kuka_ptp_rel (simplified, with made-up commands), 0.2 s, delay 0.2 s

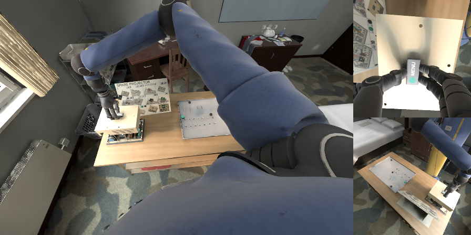R joints 100 7 -113 90 -68 9 13, 761 116 1019, 1 1 -100, -94 34 0, 26, tips 0 -23 176, 15 26 178, -15 26 178. Torso joints 843. Base. Head -26 53. Camera 126 -35 1650, 54 -26 -80, -43 -90 0

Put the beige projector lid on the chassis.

PTP_REL {A1 -0.87, A2 -0.50, A3 -0.39, A4 -1.07, A5 0.23, A6 0.06, A7 -0.76}
GRIP(11.0)
